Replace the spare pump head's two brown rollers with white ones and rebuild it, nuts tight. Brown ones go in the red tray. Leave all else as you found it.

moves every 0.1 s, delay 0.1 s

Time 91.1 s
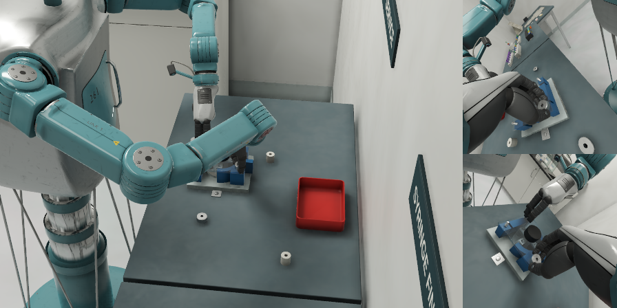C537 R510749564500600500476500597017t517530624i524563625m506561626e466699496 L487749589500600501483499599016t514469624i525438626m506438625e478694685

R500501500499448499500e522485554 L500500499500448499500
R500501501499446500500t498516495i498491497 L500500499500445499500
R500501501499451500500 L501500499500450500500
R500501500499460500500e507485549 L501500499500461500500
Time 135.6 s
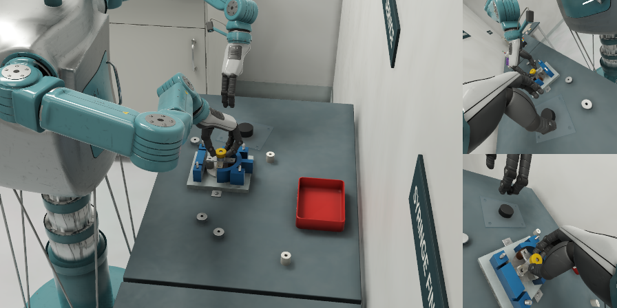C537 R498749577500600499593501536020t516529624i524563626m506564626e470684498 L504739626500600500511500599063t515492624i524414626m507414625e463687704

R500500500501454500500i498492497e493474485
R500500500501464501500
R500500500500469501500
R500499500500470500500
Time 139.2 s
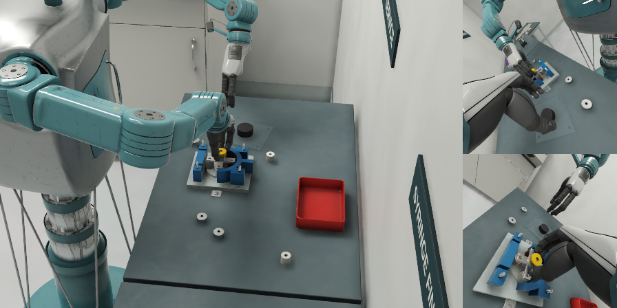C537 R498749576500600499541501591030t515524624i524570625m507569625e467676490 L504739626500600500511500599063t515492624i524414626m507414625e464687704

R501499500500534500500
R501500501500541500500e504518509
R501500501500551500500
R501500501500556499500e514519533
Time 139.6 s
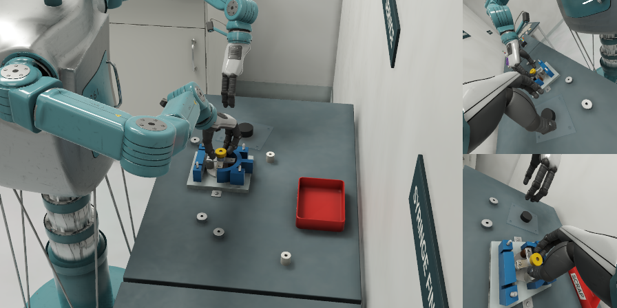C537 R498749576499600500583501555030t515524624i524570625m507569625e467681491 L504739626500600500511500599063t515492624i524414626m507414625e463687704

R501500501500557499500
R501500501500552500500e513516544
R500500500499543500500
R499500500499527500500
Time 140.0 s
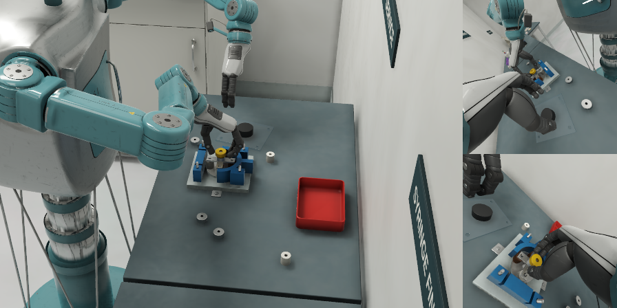C537 R499748577500600501598500481030t515524624i524570625m507569625e472689506 L504739626500600500511500599063t515492624i524414626m507414625e464686704

R499500500499512500500
hold
hold
R500501500500499501500i500499500m500499500
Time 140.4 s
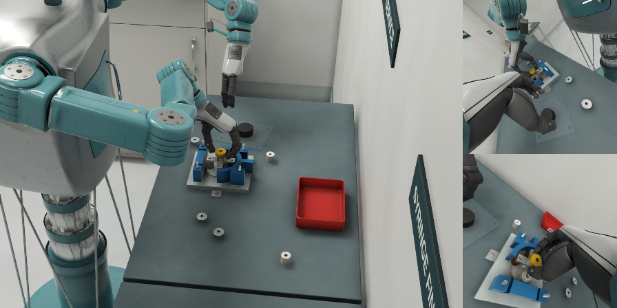C537 R498748577500600500593500464030t515524624i524570625m507569625e473692513 L504739626500600500511500599063t515492624i524414626m507414625e464686704

R500501500500498501500t500506500i500493500m500494500
R500500500500497500500t500511500i500489500m500489500
R500500500500494500500t500504500i500498500m500499500
R500500500500483500500t501509497i499498498m499498498
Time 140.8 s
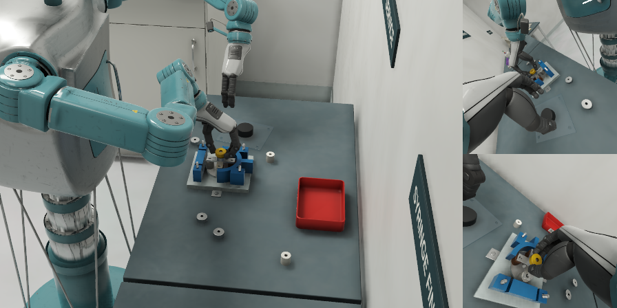C537 R498748577500600500595500468022t515527625i524564626m507565626e473692512 L504739626500600500511500599063t515492624i524414626m507414625e463686704

R500500500500470500500t501515495i499495498m499495497e496488475
R500500499500458500500t501515495i499494498m500494497
R501499499501448500500t500515496i499492498m500492498e486482457
R501499499501444500500
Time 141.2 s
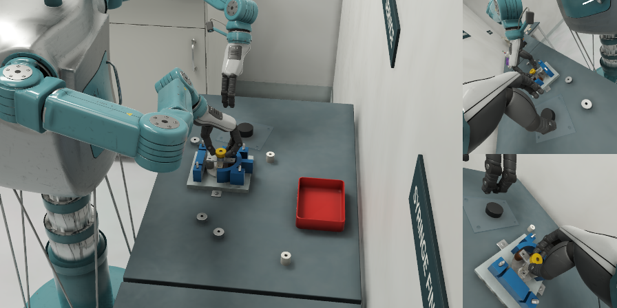C537 R498749577499600499599501516020t517530624i524565625m506565625e472688503 L504739626500600500511500599063t515492624i524414626m507414625e463687704

R500500500501444500500e487478470
R500500500501453500500m500493497e494473486
R500500500501463500500t499515496
R500500500500468500500
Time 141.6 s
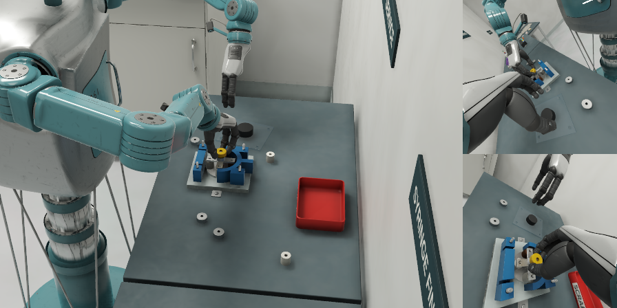C537 R498749576499600499563501578020t517529624i524564625m506564625e467678491 L504739626500600500511500599063t515492624i524414626m507414625e463687704

R501500500500469500500
R501500500500470500500
R501499500501471500500e500520499
R501499500501470500500e500536500
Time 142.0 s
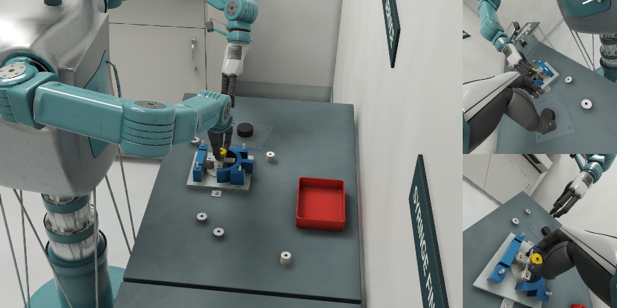C537 R498748576500600499523501597020t516529624i524564625m506564625e468672492 L504739626500600500511500599063t515492624i524414626m507414625e463686704

R501500500500464500500e502541508
R501500500500454500500
R501500500500446500500
R501500500500443500500
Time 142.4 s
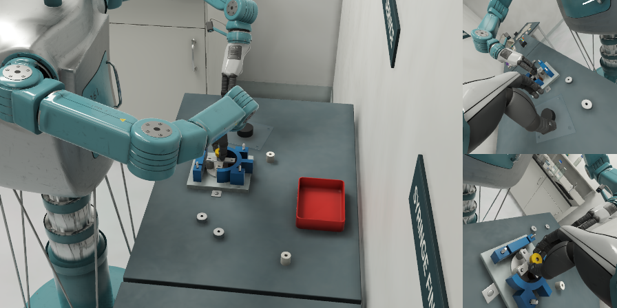C537 R498748576500600500466500594020t517530624i524564625m506564625e469687496 L504739626500600500511500599063t515492624i524414626m507414625e464687704

R501500501500442500500t498515495e516502557
R500500501500442500500
R500500501500447500500
R500500501499455500500
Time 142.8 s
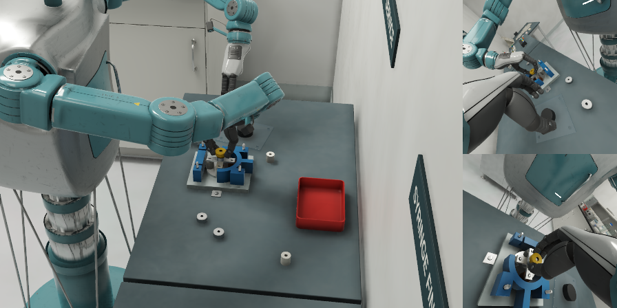C537 R499748577500600501408500539020t517530624i524565625m506564625e475689518 L504739626500600500511500599063t515492624i524414626m507414625e464687704

R500499500499469500500e501494532
R500500500499485500500
hold
Rt497514496
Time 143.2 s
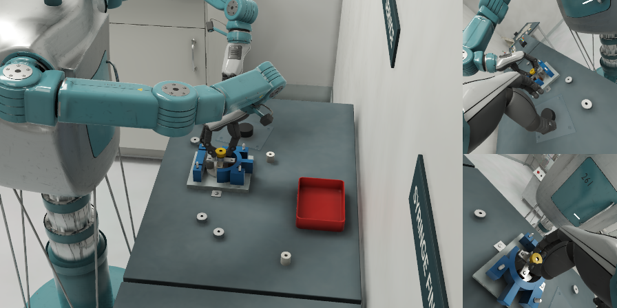C537 R499748577499600501400499503020t517530624i524565625m506565625e475688531 L504739626500600500511500599063t515492624i524414626m507414625e464686704

hold
Rt498511497i499494498m500494498
Rt500504499i500498499m500498499
R500500500499503500500t501500500i500501500m500501500
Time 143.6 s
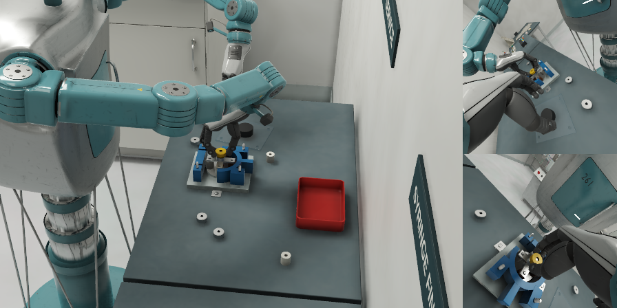C537 R499748577499600501400499503020t516530624i524565625m506565625e475688532 L504739626500600500511500599063t515492624i524414626m507414625e464687704

R499500500499515500500t500499500i500501500m500501500
R499500500499530500500t500498500i500502500m500502500
R500500499500543500500t500498500i500502500m500502500e497503456
R500500499500552500500t500498500i500502500
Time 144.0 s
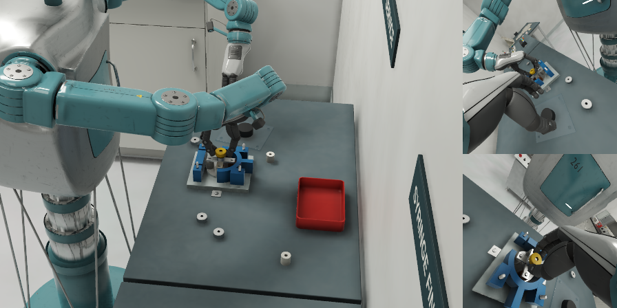C537 R499748577500600500405500532025t516527624i524567625m506567625e475689526 L504739626500600500511500599063t515492624i524414626m507414625e463687704

R499500499500556500500
R499500499500557500500e484498444
R500499499501555500500t499499500m500501500
R500499500501552500500t499499500e486480462
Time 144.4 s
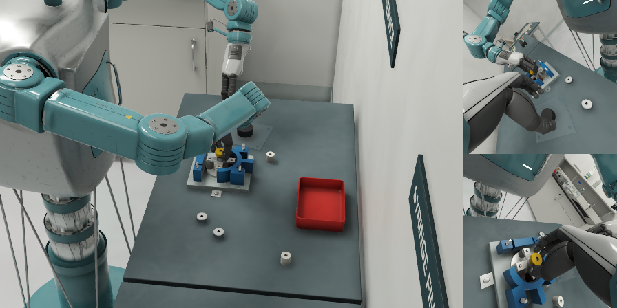C537 R499748576500600499458501591028t516526624i524569625m506569625e471689503 L504739626500600500511500599063t515492624i524414626m507414625e463686704

R499500500501544500500t499499500i499501500
R499499500501536500500
R499500500501532501500e498473494
R499500500500531501500
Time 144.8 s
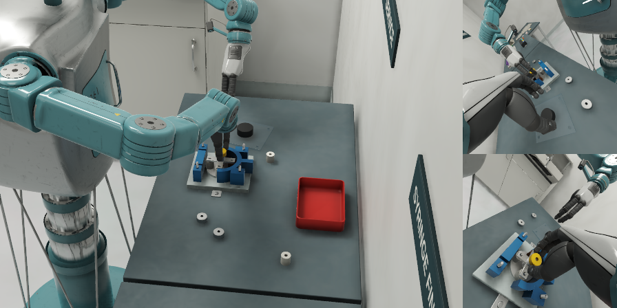C537 R499748576500600499518501598030t515525624i524570625m507569625e467681491 L504739626500600500511500599063t515492624i524414626m507414625e463686704

R499500500500531501500
R499500501500532500500
R500500501500532500500
R501500500500537500500
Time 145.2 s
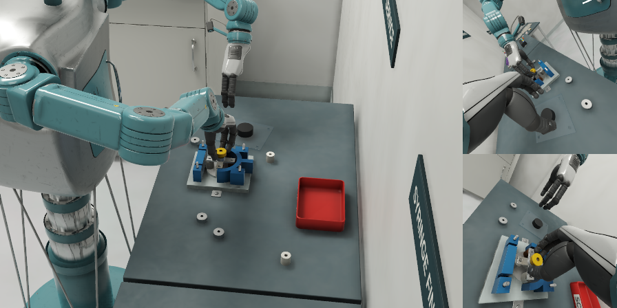C537 R498748576499600499560501580030t515525624i523570625m507569625e467675491 L504739626500600500511500599063t515492624i524414626m507414625e463686704

R501500500500547500500e508519516
R501499501500555499500
R501499501500557499500
R501500501500554499500e514517543
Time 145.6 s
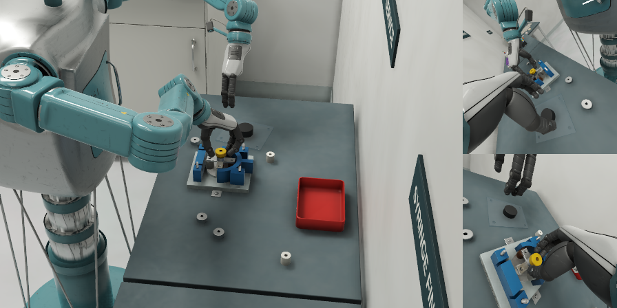C537 R498748577499600500597501523030t515525624i523570625m507569625e470683497 L504739626500600500511500599063t515492624i524414626m507414625e464687704

R500500500499546500500
R499500500499532500500
R499501500499516500500
R500501500
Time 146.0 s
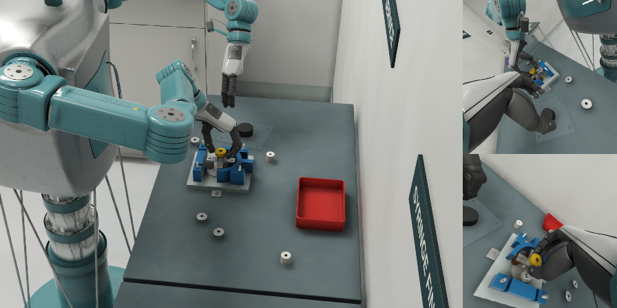C537 R498748577500600500594500466030t515525624i523570625m507569625e474690512 L504739626500600500511500599063t515492624i524414626m507414625e464687704

hold
hold
R500500500500499500500t500502500i500498500m500498500
Rt500507500i500493500m500492500
R500500500500497500500t500506500m500495500
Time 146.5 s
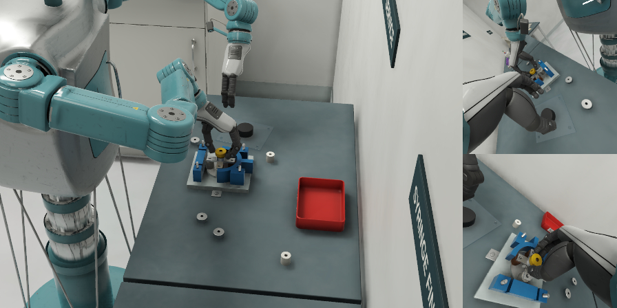C537 R498748577500600500594500465028t515526624i523569625m507568625e474690513 L504739626500600500511500599063t515492624i524414626m507414625e464687704

R500500500500494500500t500505499i500499499m500499499
R500500500500483500500t501510497i500498499m500497498
R500500500500471500500t501516495i499495498m499494497e495487474
R501500499501457500500
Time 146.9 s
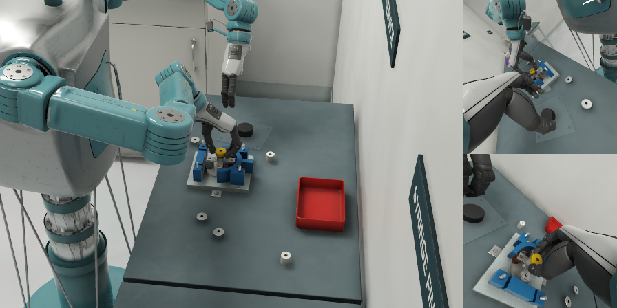C537 R498748577500600499598500482022t516529624i524566625m507566625e473689510 L504739626500600500511500599063t515492624i524414626m507414625e464687704

R501500499501448500500t500515495i499493498m500492497e486482458
R501499499500444500500
R500499500500444500500t500515496
R500499500501453500500e493474485
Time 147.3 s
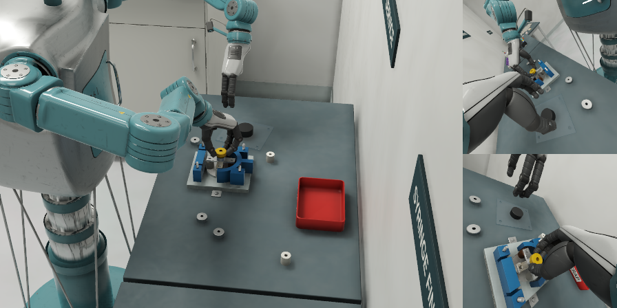C537 R498748576499600499584501554021t516530624i524565625m506565625e469682495 L504739626500600500511500599063t515492624i524414626m507414625e463686704

R500499500501464500500
R500500500501469500500
R501500500501470500500t499514496
R502499500500472500500t499510497i499496499m500495498
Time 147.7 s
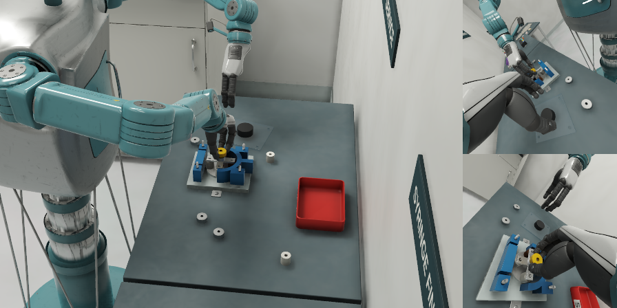C537 R498748576500600500545500590020t516530624i524565625m507565625e467672491 L504739626500600500511500599063t515492624i524414626m507414625e463686704

R502499501500473500500t499511497m500494498e500521498
R501499501500472500500t499513496i499495499e499538497
R501499500500469500500t499516495i499494499m499493498e500542503
R501500500500459500500e505540517
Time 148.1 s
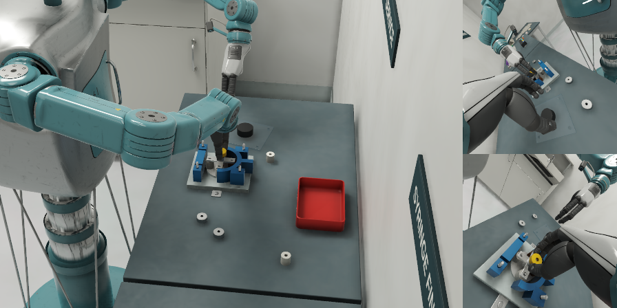C537 R498748576500600499505501600021t516529624i523565625m507565625e468678492 L504739626500600500511500599063t515492624i524414626m507414625e463686704

R501500500500449500500t499516495i499493498
R501500500501443500500
R501500501500442500500
R500500501500442500500e515498559
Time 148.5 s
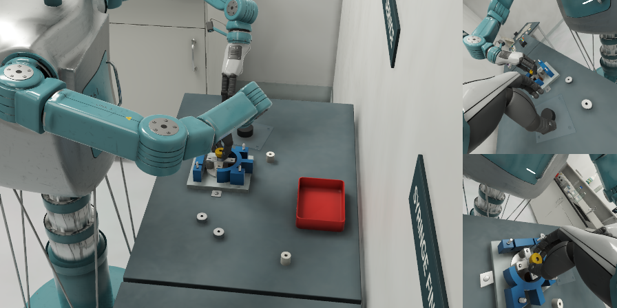C537 R499748576500600500437500578020t516530624i523565625m506565625e471690503 L504739626500600500511500599063t515492624i524414626m507414625e463687704

R500500501499445500500
R500500501499452500500
R500499501499462500500
R500499501499479500500
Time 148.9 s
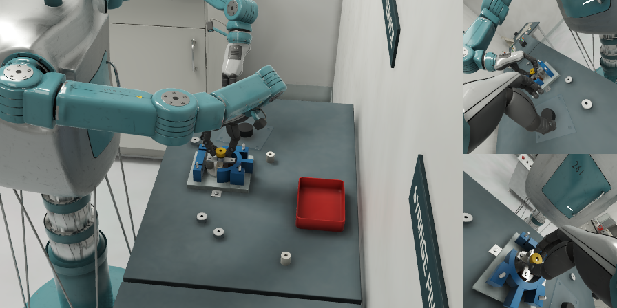C537 R499748577500600501401499515020t516530624i523565625m506565625e475689526 L504739626500600500511500599063t515492624i524414626m507414625e464687704

R499500500499492500500
R499500500t498515496m500492497
hold
Rt498514496
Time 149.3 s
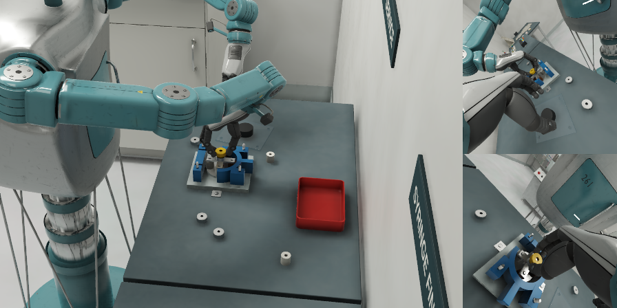C537 R499748577499600501400499502020t516530624i523565625m506565625e475689531 L504739626500600500511500599063t515492624i524414626m507414625e464687704

Rt499507498i500497499m500496499
R500500501499501500500t501500500i500501500m499500500
R500500501499510500500t500499500m500501500e499498492
R500500500499524500500t500498500i500502500m500502500
R499500499500538500500t499498500i500502500m500503500
